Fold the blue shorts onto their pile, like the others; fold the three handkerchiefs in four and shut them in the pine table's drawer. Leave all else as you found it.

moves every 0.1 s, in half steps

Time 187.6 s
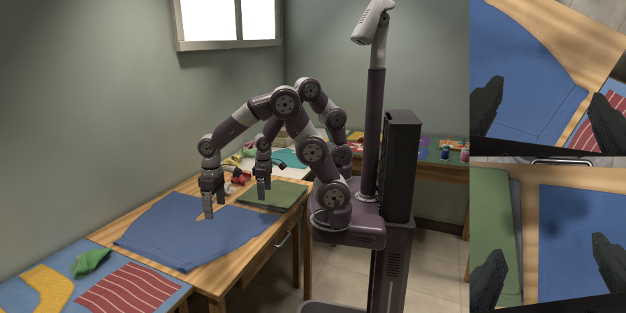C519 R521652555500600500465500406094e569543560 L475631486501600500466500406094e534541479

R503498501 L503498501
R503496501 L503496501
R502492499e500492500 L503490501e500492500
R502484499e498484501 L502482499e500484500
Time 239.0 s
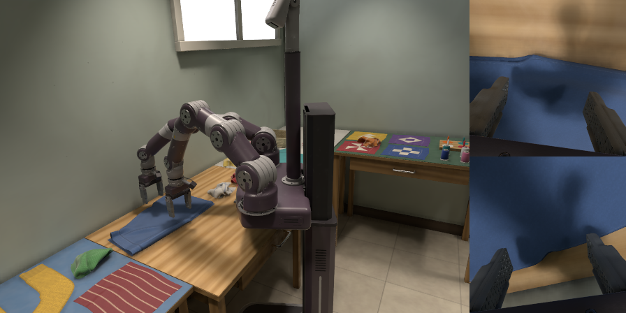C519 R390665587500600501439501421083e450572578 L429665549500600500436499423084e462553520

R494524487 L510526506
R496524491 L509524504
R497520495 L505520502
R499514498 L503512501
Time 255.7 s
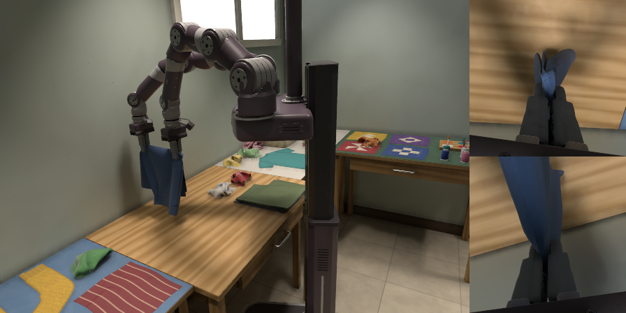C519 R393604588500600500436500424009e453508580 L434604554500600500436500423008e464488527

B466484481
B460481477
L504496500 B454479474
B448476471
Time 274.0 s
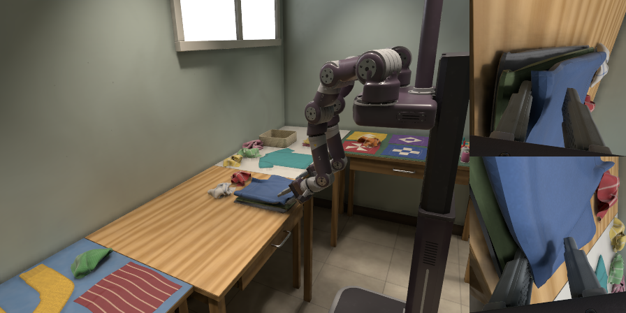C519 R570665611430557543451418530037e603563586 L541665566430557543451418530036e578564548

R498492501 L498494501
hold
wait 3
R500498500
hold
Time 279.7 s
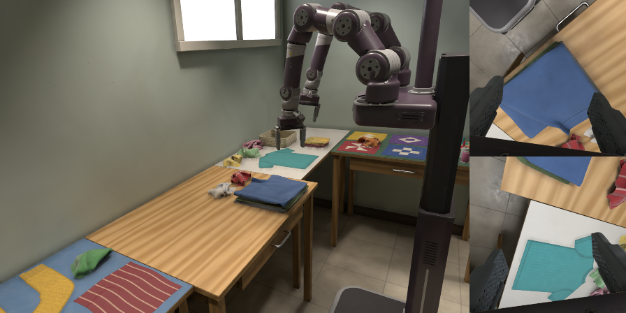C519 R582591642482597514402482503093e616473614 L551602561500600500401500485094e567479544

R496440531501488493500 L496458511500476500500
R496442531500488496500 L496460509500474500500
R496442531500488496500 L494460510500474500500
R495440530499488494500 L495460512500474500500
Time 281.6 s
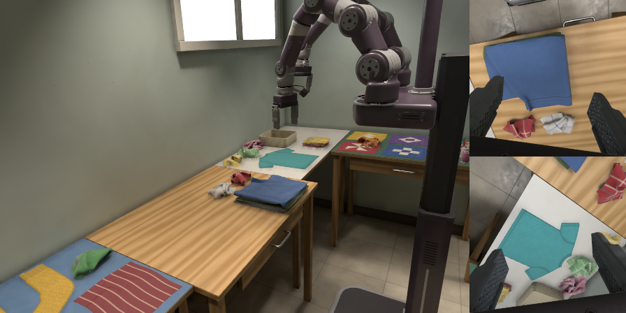C519 R579559658490599510403492479093e625461613 L548581568500600500420500440094e575466539

hold
hold
hold
R505498497502504499500 L498496492501492502500
R510498497502510499500 L496494487500484504500
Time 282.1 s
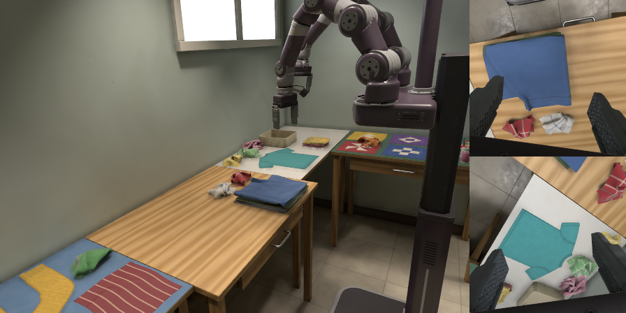C519 R579559658490599510402492480093e625461612 L547581567500600500421500438094e575466538

R512498496503514496500 L492492479498476505500
R514498497504518496500 L487490475499470507500
R516498496505518497500 L487488473499468507500
R516496496505518497500 L487488473497466508500
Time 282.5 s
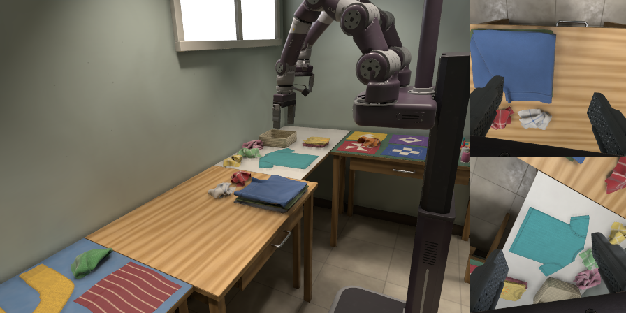C519 R581559658494599514400495492093e626460611 L545579563495600499436496423094e575464536

R516496496505520497500 L489490474497466508500
R517498498504520496500 L489490474498466510500
R517500498504518496500 L487488473498466510500
R516498496505518497500 L487488473499466507500
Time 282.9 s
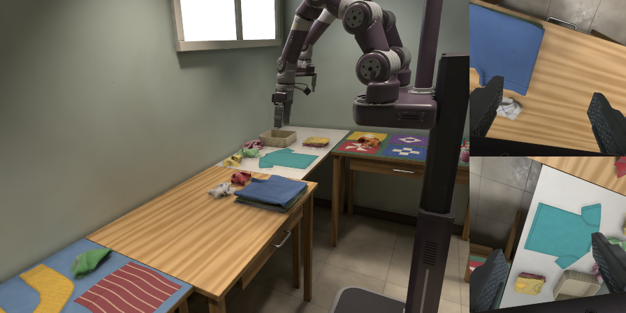C519 R585559658499598518400498507093e626459610 L542577557489599495459491409094e576462533

R516498496505520497500 L488488472499468507500
R516498496504520496500 L488490472497468508500
R516498496503518496500 L489488474497466508500
R519498497504518498500 L489488474498466510500
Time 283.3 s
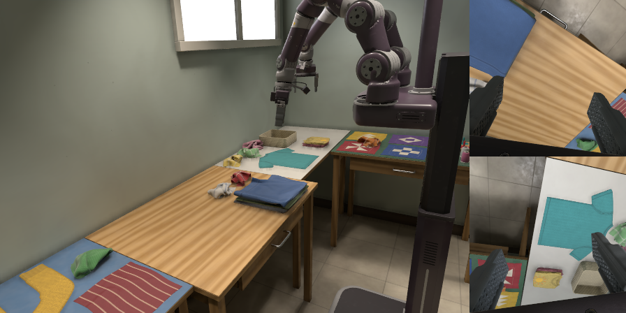C519 R588559657504598521402499521093e626459609 L539575552485598491484488402094e577461530

R519498497505520497500 L489490474498466510500
R518498496504520496500 L488488472497468508500
R516498496504520496500 L488488472497468508500
R516498496504518496500 L489488474499466507500
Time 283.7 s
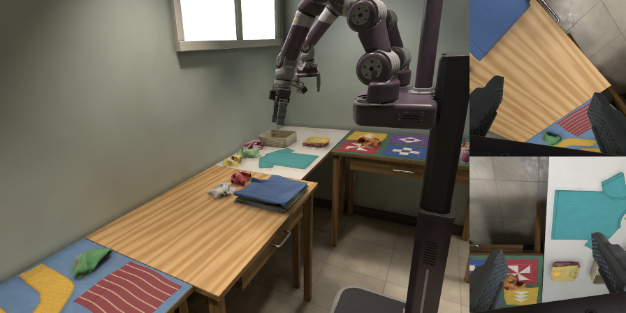C519 R592559657510597523407501536093e627459608 L536573546481597485510487401094e578460528

R516496496504518496500 L488488472499466507500
R516498496505520497500 L488490472498466510500
R518498496505520497500 L489490474498468510500
R518498496504518496500 L489488474497468508500
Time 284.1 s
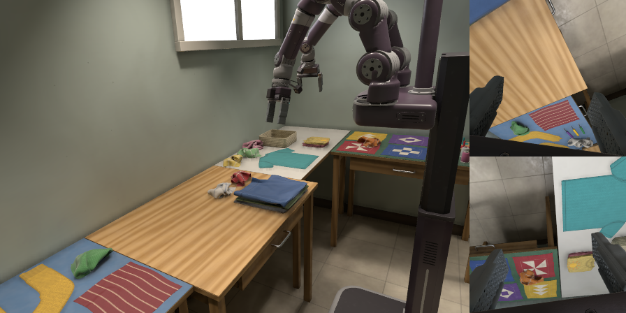C519 R595558657516596525413501549093e627459607 L533571541480596480536488407094e577460526

R518498496504518496500 L490488471497466508500e492496497
R516498496505518497500 L489488474499466507500
R516498496505520497500 L489490474499468507500
R518498496503520496500 L491490473498468510500
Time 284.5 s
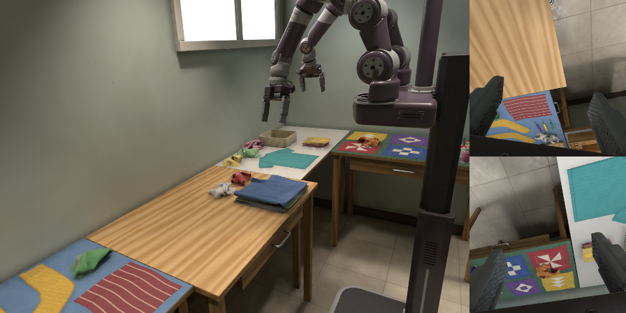C519 R598558656522594525421502561093e626458607 L530569535481594473559489420094e576459525

R518498496503518496500 L493488472498466510500
R519498497505518497500 L491488473497466508500
R517498498505520497500 L491488473497466508500
R516498496504520496500 L491488473497468508500
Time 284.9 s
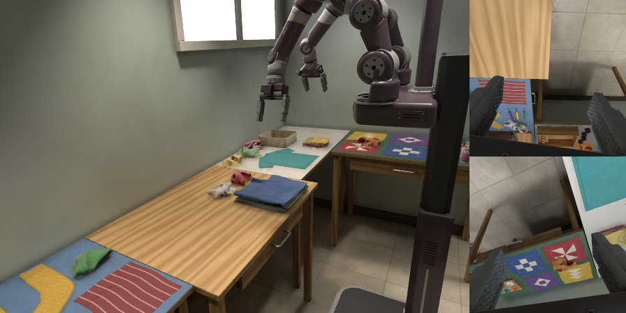C519 R601558656527593525430501571093e626459608 L529566530482593468576492436094e575459524

R517498494504518496500 L489488474498468510500
R517498494504518496500 L489490474500466509500
R516498496505518497500 L492490475499470507500
R514498497504514498500 L494490479498474505500
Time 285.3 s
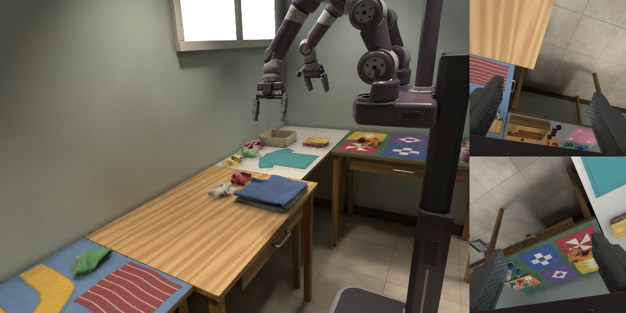C519 R605558655533591524442500581093e625459608 L526564524485591462591498459094e574459522

R512498496501510497500 L496492484498482505500
R508498498501508497500 L499494489497488504500
L502496495499494503500
L501498497
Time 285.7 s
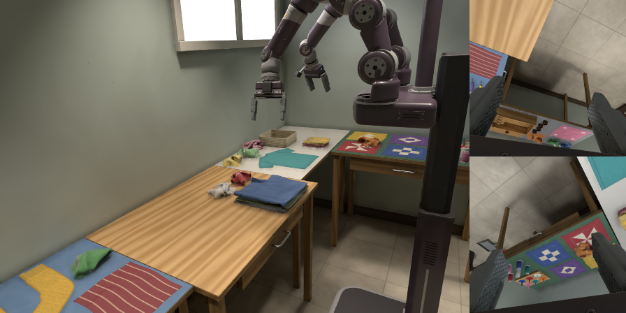C519 R606558655536591522447500585093e625460608 L525563522487591460595500469094e573460522

L501498497500500500500
hold
R503498496 L504500498
R500500491498494501500 L504502500501506497500
R496504484496486502500 L507502501501514497500
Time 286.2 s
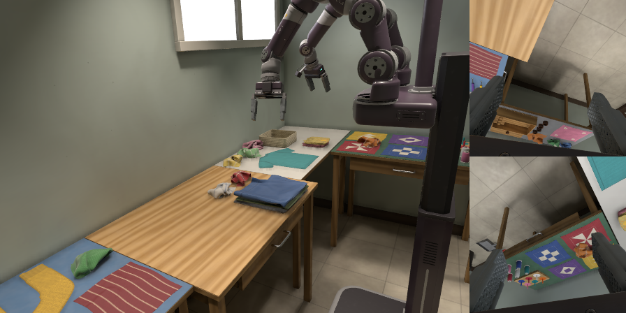C519 R606558654536591522445501584093e625459608 L525563522487591460594499467094e573460522

R495506476496476500500 L510504502502522495500
R495508467493470499500 L513506504504528494500
R493510463491468500500 L513506504503530492500
R492510466489468501500 L513506504503530492500
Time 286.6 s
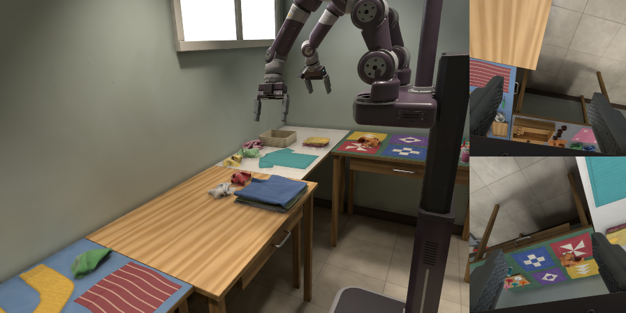C519 R604560648531592525429505570093e626458604 L527565523484592465586496449094e575459521

R490510467489468501500 L513508504503530492500
R492510466491468500500 L513508504503530492500
R492510466492466502500 L513506504503528492500
R493510463492468502500 L513506504505528493500
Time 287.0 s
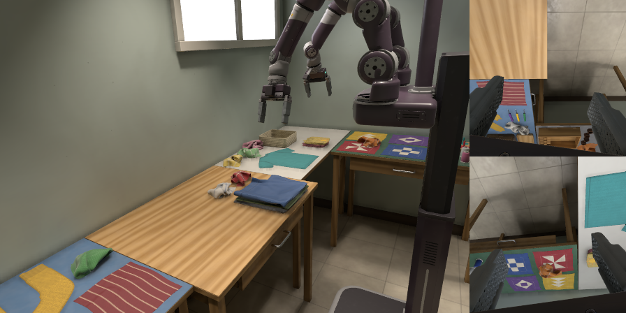C519 R602563641524594526414508550093e626456601 L530567524482594470572492431094e576458520

R493510463491468500500 L516506505505530493500
R492508466489468501500 L516506505503530492500
R492510466489468501500 L513508504503530492500
R492510466491468500500 L513508504503530492500
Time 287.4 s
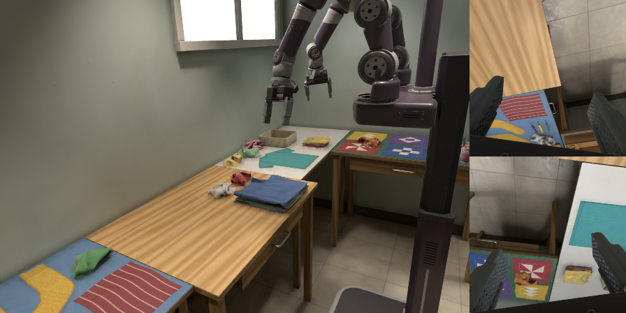C519 R600565634518595524404511526093e627456598 L533569526482596477554490416094e578457519

R491510464491466500500 L513506504503530492500
R493510463491466500500 L514506506503530492500
R493510463491468500500 L516508505503528492500
R494510465489468501500 L515506504504528494500
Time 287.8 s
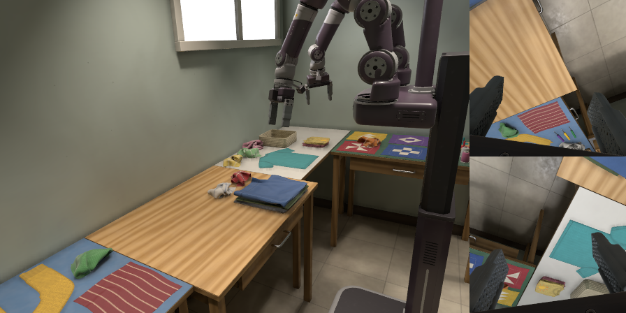C519 R597568626512597522401512500093e626455595 L535571527483597483533489406094e578456519

R494510465489468501500 L515506504505530493500
R493510463491468500500 L516506505503530492500
R491510464491468500500 L516508505503530492500
R492510466489468501500 L514508506503530492500
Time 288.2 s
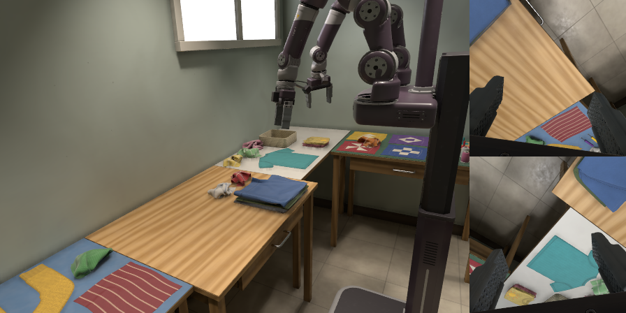C519 R595570618507598518404512475093e625455593 L538572529486598489509490401094e577456518

R493510463489468501500 L515508504503530492500
R495510462491468500500 L515506504503530492500
R494510465492468502500 L517506503503530492500
R494510465489468501500 L518506504503528492500
